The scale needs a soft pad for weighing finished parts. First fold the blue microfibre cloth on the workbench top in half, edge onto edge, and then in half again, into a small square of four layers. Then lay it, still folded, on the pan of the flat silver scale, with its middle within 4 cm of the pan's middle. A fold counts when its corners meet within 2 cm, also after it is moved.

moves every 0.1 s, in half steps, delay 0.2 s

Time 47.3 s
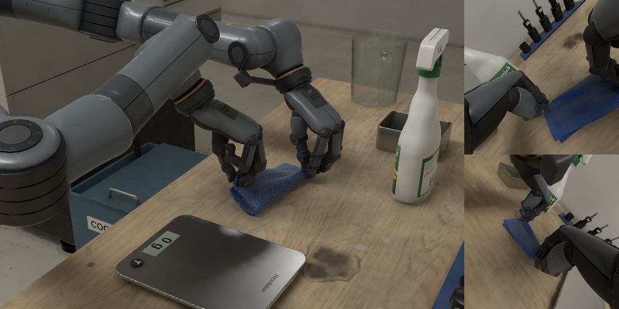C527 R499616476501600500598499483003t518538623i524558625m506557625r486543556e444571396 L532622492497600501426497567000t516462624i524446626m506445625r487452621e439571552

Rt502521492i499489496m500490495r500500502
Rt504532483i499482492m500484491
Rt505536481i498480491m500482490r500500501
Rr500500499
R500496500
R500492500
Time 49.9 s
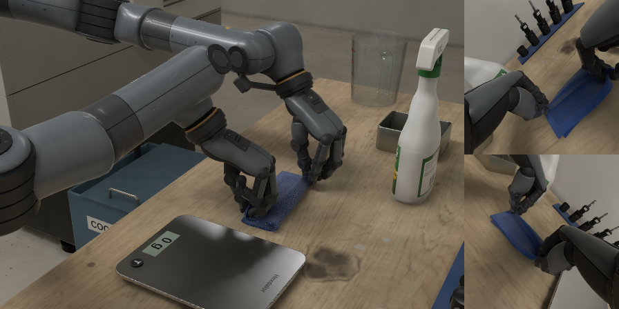C527 R503623464501600500597499476000t518540623i524558625m506555624r487542557e438570390 L532622486497600501426497567000t516462624i524446626m506445625r487452621e439570547

R490502501t499495500i500500499m500503500
R492502500501500502500t499490501i501506500m500508501r500500504
R494500502501500504500t499494501i500504501
R494498502500500508500t500491500i501510500m500511500
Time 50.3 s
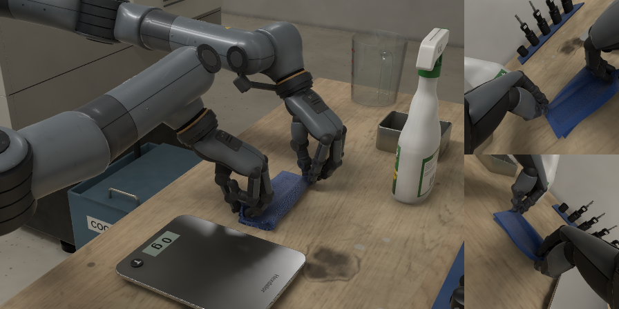C527 R501624465503600500597497476011t517534623i525561624m506560624r487540565e437570389 L532622486497600501426497567000t516462624i524446626m506445625r487452621e439570547

R494496502501500510500t500492500i501512500m500513500r500500501
R496486501i501511499m500512499
R498474501i501507499
R489460506501500496500i500499500m500499500
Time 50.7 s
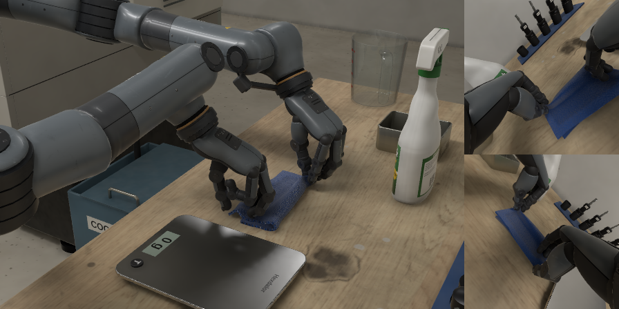C527 R500623465497600500597503476031t517525624i526572625m506572624r487540567e437570389 L532622486497600501426497567000t516462624i524446626m506445625r487452621e439570547

R481454512500500494500i500496501m500495501
R486470509
R495490504
Ri500499500
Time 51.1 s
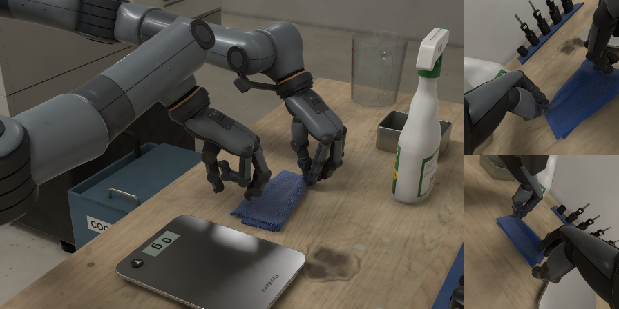C527 R497615467500600500597500476034t516523624i526573625m506573625r487540567e438567389 L532622486497600501426497567000t516462624i524446626m506445625r487452621e439570547

hold
R500502500500502500500t500501500i500499500m500499500
R503514501498510494500t501505499i500497499m500497499r500500499
R507530502497516490500t500501500i500499500m500499500r500499500
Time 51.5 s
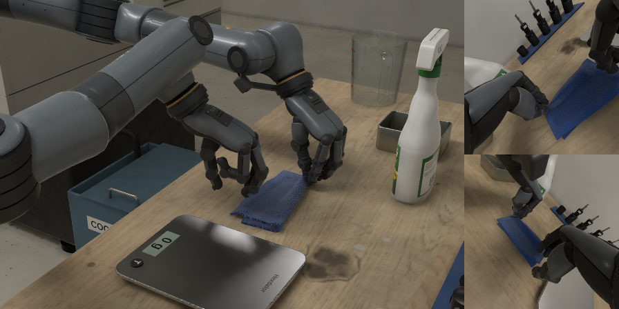C527 R497615467500600500597500476032t516523624i526571625m506571625r487540567e438566389 L532622486497600501426497567000t516462624i524446626m506445625r487452621e439570547

R509536501498514492500r500499500
R510532499498508494500r500500501
R506524500t500499500
R500518500
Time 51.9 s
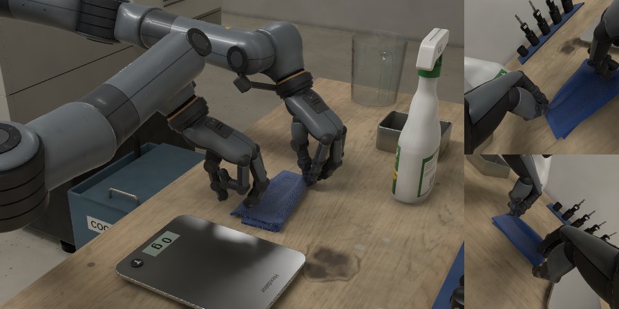C527 R499621467505600499594495467029t517524624i526570625m506570625r487540567e440570391 L532622486497600501426497567000t516462624i524446626m506445625r487452621e439570547

R498512501
R500508500
R500506500r500500499
hold
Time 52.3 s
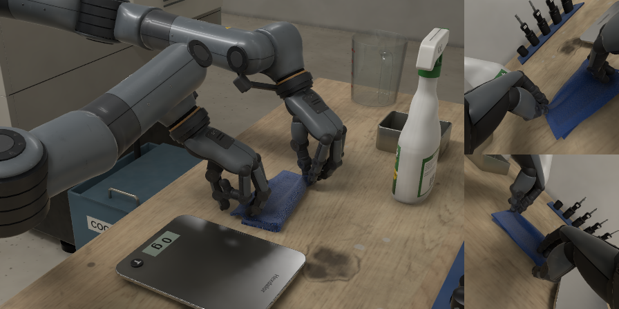C527 R499624467506600498594494466030t517524624i526570625m506570625r487540567e440572392 L532622486497600501426497567000t516462624i524446626m506445625r487452621e439570547

hold
R502502499t500502500i500499500m500499500
R504502499498500501500t501505499i500497499m500498499r500500498
R504502499t500505500i500495500m500496500r500500501
R506502498t500502500i500499500m500499500r500501500
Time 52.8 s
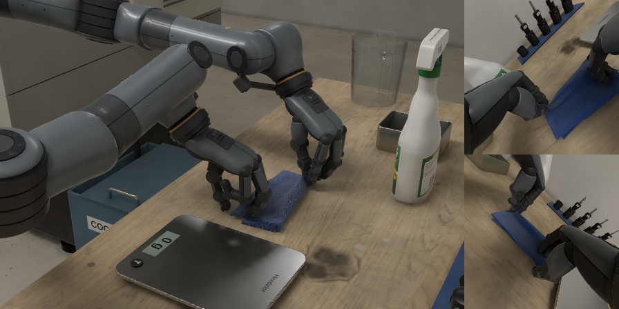C527 R500624467506600498594493466028t517525623i526569625m506569624r487540566e440572392 L532622486497600501426497567000t516462624i524446626m506445625r487452621e439570547

R506502498t500499501m500500501r500500501
R506500498t500503500i500496500m500496501
R506500498501500502500t500504500m500497501
R506502498501500504500t500505500m500496500
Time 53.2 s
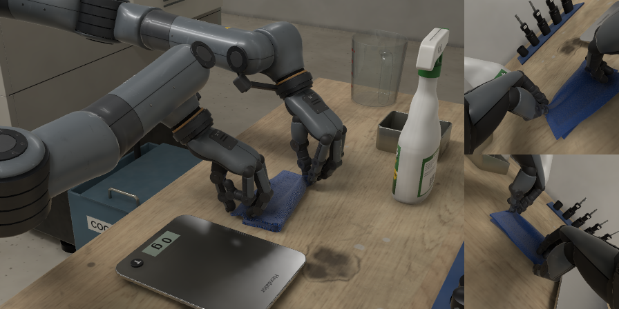C527 R501624466506600497594493466022t517527624i525566624m506566624r487540566e440572392 L532622486497600501426497567000t516462624i524446626m506445625r487452621e439570547

R506502498504500505500t500504500i500496500m500495500
R505500496t500504500i500496500
R501502497501500502500t500502499i500499500m500500501
R500502500t500506498i500498499m500498499r500500498
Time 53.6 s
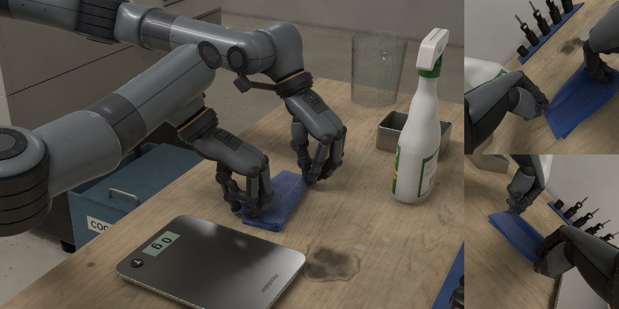C527 R502624466504600499594496466011t517533624i525560624m506560624r487540567e440572392 L532622486497600501426497567000t516462624i524446626m506445625r487452621e439570547

Rr500500497
Rt500505499r500500497
Ri500499500r500500497
R500500500r500500497
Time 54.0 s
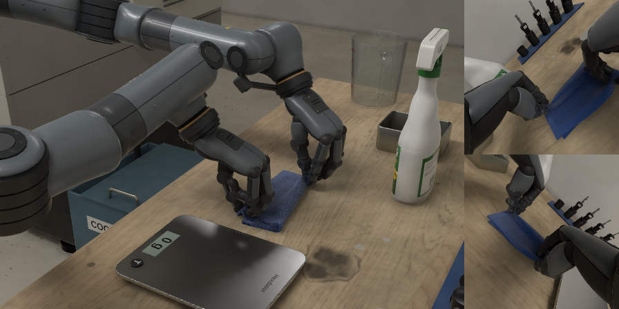C527 R502624466504600499594496466007t517535623i525559624m506559624r487540564e440572392 L532622486497600501426497567000t516462624i524446626m506445625r487452621e439570547

R500492500
R500484500r500501498
R506474498
R509470495r500501499e499496498
R505480496
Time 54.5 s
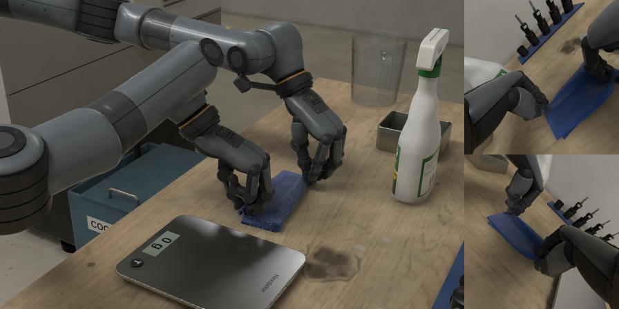C527 R502622466503600499594496466007t517536623i525558624m506560624r487541561e440571392 L532622486497600501426497567000t516462624i524446626m506445625r487452621e439570547

hold
R500498500
hold
R502498499
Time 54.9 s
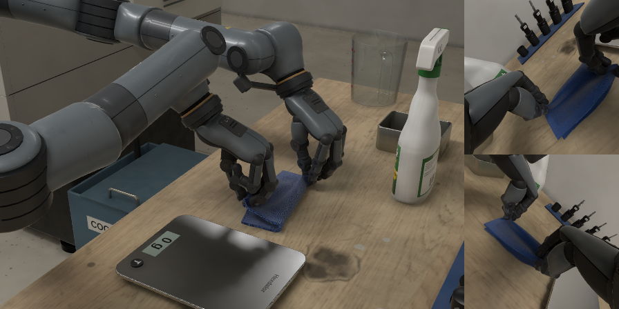C527 R503618465503600499594496466007t517536623i525558624m506560624r487542560e440570392 L532622486497600501426497567000t516462624i524446626m506445625r487452621e439570547

R508490493500496500500
R515482487500492500500
R520478483500490500500
R524480482500488500500
R526486481500486500500
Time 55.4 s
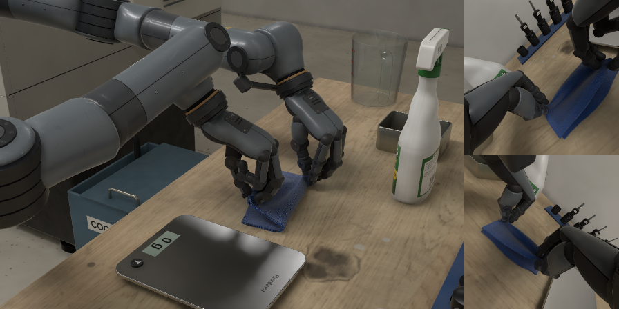C527 R506615463503600499596496471007t517536623i525558624m506560624r487542560e439568390 L532622486497600501426497567000t516462624i524446626m506445625r487452621e439570547

R526494483500486500500
R522500485500488500500
R515502489500492500500
R509502495500496500500
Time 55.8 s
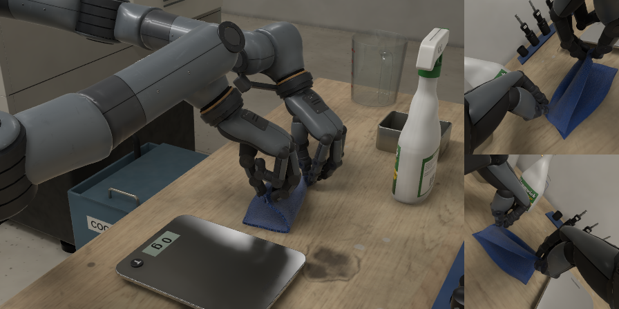C527 R511613459503600499598496480007t517536623i525558624m506560624r487542560e437566388 L532622486497600501426497567000t516462624i524446626m506445625r487452621e439570547

hold
R500500500
hold
R498500501
R489506506
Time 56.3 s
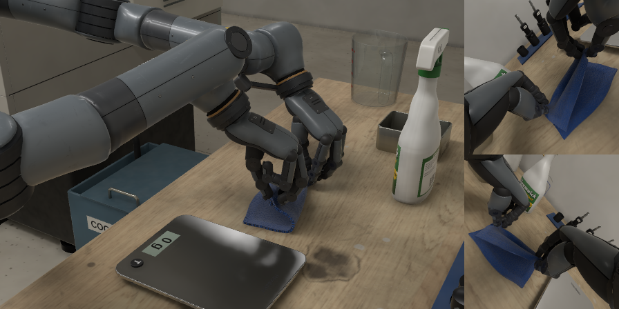C527 R513614458503600499598497483007t517536623i525558624m506560624r487542560e437565388 L532622486497600501426497567000t516462624i524446626m506445625r487452621e439570547

R478514509
R474518510
R476522510
R482524508
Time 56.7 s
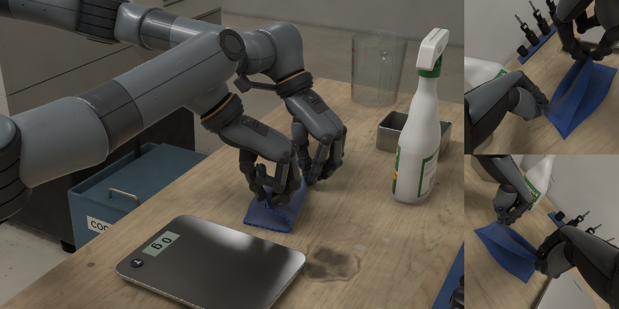C527 R510616460503600499598496482007t517536623i525558624m506560624r487542560e436565388 L532622486497600501426497567000t516462624i524446626m506445625r487452621e439570547

R487524506
R493516504
hold
hold
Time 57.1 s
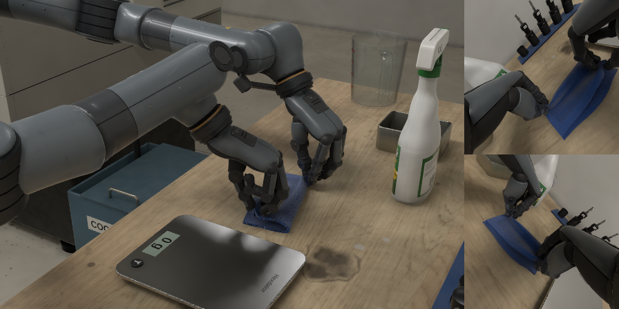C527 R506621461503600499598497482007t517536623i525558624m506560624r487542560e436567387 L532622486497600501426497567000t516462624i524446626m506445625r487452621e439570547

hold
R499506503501498504500t501512496i500495498m500494497
R497512503502498506500t502517493i499492497m500491496
R495510504502500506500t501512496i500496499m500493497r500500502
R492504502t499500500i500502501m500499500r500499504
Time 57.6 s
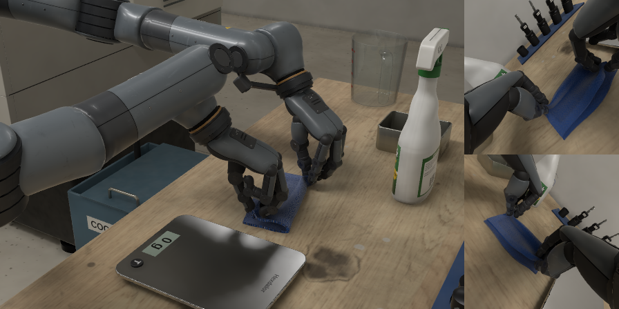C527 R506621461502600499599498483005t517537623i524557624m506560624r487542560e436568388 L532622486497600501426497567000t516462624i524446626m506445625r487452621e439570547

R492500502t498491501i501507501m500504500r500499505
R492498500t498492501m500503500r500499505
R492498500t499488501i501509501m500507500
R494500502t500496500i500503500m500503500
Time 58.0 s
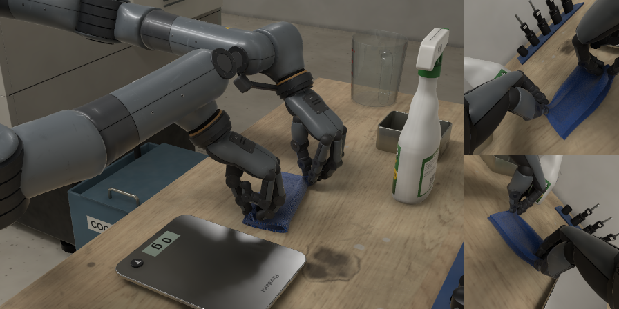C527 R505623462500600500599500483008t518536623i525559624m506561625r487541564e436568388 L532622486497600501426497567000t516462624i524446626m506445625r487452621e439570547

R494500502t500494500i501506500m500506500
R494498502t500498500i500502500m500502500
R494494502t500494500i501506500m500506500
R494488502t500498500i500502500m500502500
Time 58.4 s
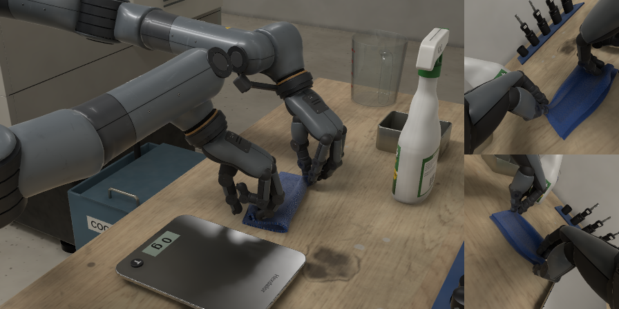C527 R503623462500600500599500483023t517527623i525566624m506567624r487540567e435568387 L532622486497600501426497567000t516462624i524446626m506445625r487452621e439570547

R494476500t500495500i500505500m500505500
R494462500t500497500i500502500m500502500
R491450499t500495500i500505500m500505500
R491444497
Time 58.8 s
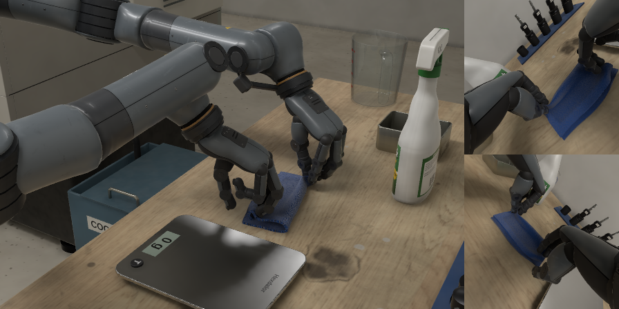C527 R502620462500600500599500483033t517523623i526571624m506571625r487540567e435566387 L532622486497600501426497567000t516462624i524446626m506445625r487452621e439570547

R492462496
hold
hold
hold
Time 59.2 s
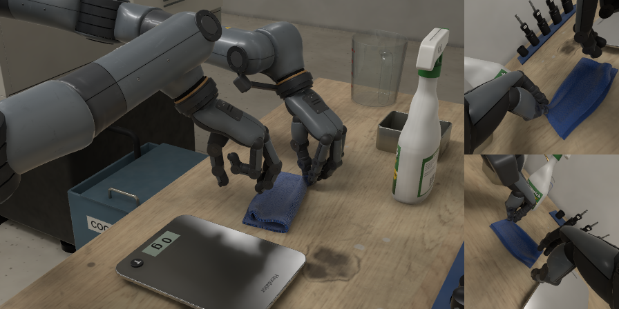C527 R500610462500600500599500483042t517518623i526576625m506576625r487540567e434562386 L532622486497600501426497567000t516462624i524446626m506445625r487452621e439570547

hold
Lt506461479
Lt504472486i499518492m500507495r500495500
Lt502493496i500499499m500496498r499485501
Lt501510499i501488499m500489499r499484500
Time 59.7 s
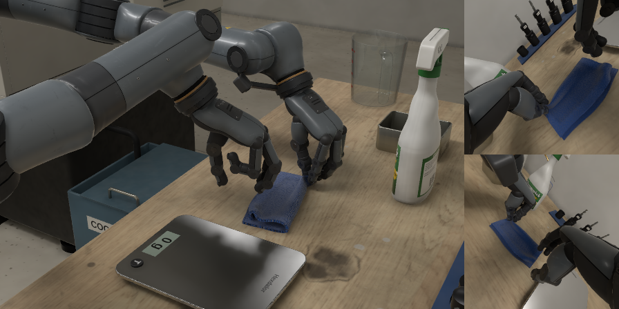C527 R500610462500600500599500483042t517518623i526576625m506576625r487540567e434562386 L532622486497600501426497567000t516462624i524446626m506445625r487451621e439570547

Lt501513500i501487499m500488500r499490499
Lt500515501i501486499r499493499
Lt500506501i501494500m500497501
Li500499500
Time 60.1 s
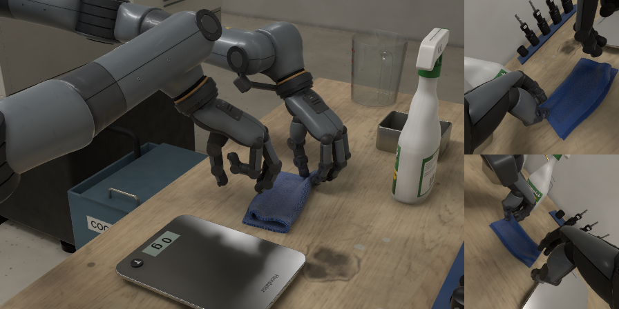C527 R501610462500600500599500483042t517518623i526576625m506576625r487540567e434562386 L532622486497600501426497567020t517471623i525435625m506434624r486437621e439570547

L500496500t500501500i500499500m500498500r500496500
L504478499t500502500
R501498502 L506460500
R509494510 L505452517
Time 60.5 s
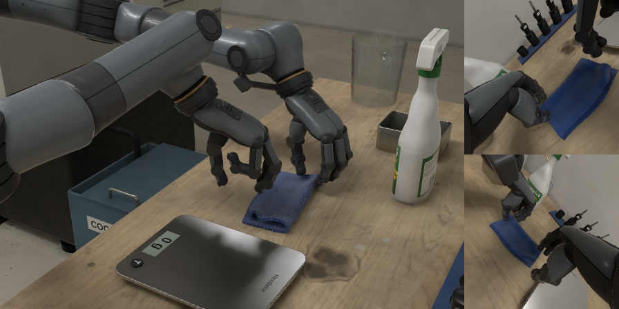C527 R501610462500600500599500483042t517518623i526576625m506576625r487540567e434562386 L532621486497600501426497567027t517475624i526431625m506432625r486432621e439570547

R516490518500504500500 L506450540
R520490525500526500500 L510450558e504476545
R522494524499550498500 L510450566
R520496525499560498500 L512452570
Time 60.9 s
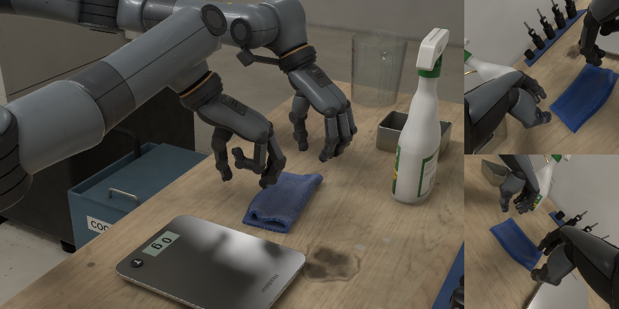C527 R503609464500600500598500479042t517518623i526576625m506576625r487540567e437563388 L533611491497600501426497567030t517476624i526430625m506430625r485430621e440566550

R520496525500562500500e560508569 L510454570
R520496525500562500500e558482570 L510458572
R522496524500560500500e551468568 L510464572
R522496524500560500500e545466570 L510474564
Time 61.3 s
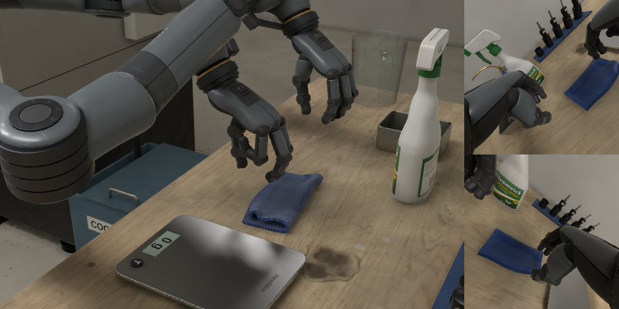C527 R508608470500600501575501434042t517518623i526576625m506576625r487540567e452566405 L536600509497600501426497567030t517477624i526430625m506430625r485430621e440561561

R522498524499560498500e539462571 L507482548
R522500524499560498500e535448573 L504492526
R522498523500562500500e530444576 Le500502500
R522498523500562500500e523454579 Le499504498
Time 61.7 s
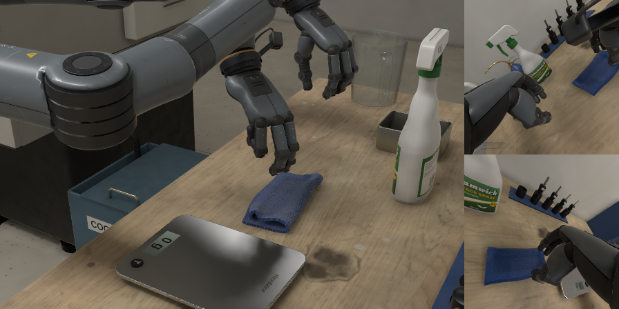C527 R513608475500600500544500410042t517518623i526576625m506576625r487540567e459560416 L538595519497600501426497567030t517477624i526430625m506430625r485430621e439558565

R522498524502560499500e517460581
R522502522502560499500e514472584
R521502521500560500500e504484580
R518504517500556500500e501494575
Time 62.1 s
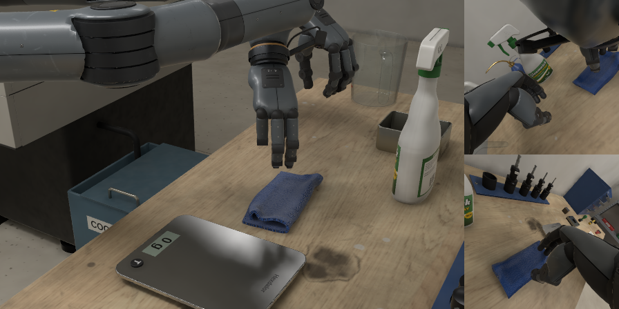C527 R518608480500600500493500400042t517518623i526576625m506576625r487540567e465548438 L538595519497600501426497567030t517477624i526430625m506430625r485430621e439559565

R512506513501548497500e500500559
R506504505501528497500e499498532
R502500499
hold
